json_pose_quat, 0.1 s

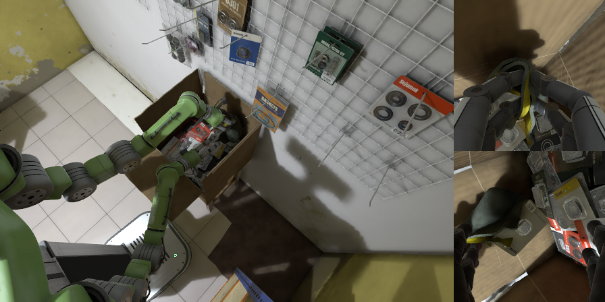R 614 91 854, 88 12 -46, -47 28 -84, 126, tips 18 -74 147, 18 74 146, -18 74 146, -18 -74 147. L 753 91 934, 56 -35 -76, -28 -93 22, 1, tips 18 7 147, 18 -10 148, -18 -9 147, -18 9 147. Camera 369 -281 1913, 27 26 -93, 75 -66 3
{"right": {"position": [0.614, 0.091, 0.854], "rotation": [0.444, -0.536, 0.665, -0.271], "gripper": 0.126, "thumb": [0.018, -0.074, 0.147], "index": [0.018, 0.074, 0.146], "middle": [-0.018, 0.074, 0.146], "ring": [-0.018, -0.074, 0.147]}, "left": {"position": [0.753, 0.091, 0.934], "rotation": [0.152, 0.932, -0.097, 0.314], "gripper": 0.001, "thumb": [0.018, 0.007, 0.147], "index": [0.018, -0.010, 0.148], "middle": [-0.018, -0.009, 0.147], "ring": [-0.018, 0.009, 0.147]}}

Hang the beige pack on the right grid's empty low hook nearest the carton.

{"right": {"position": [0.614, 0.093, 0.856], "rotation": [0.428, -0.583, 0.618, -0.309], "ring": [-0.018, -0.074, 0.146]}, "left": {"position": [0.752, 0.091, 0.940], "gripper": 0.000, "thumb": [0.018, -0.027, 0.124], "index": [0.018, 0.037, 0.113], "middle": [-0.018, 0.036, 0.112], "ring": [-0.018, -0.036, 0.113]}}
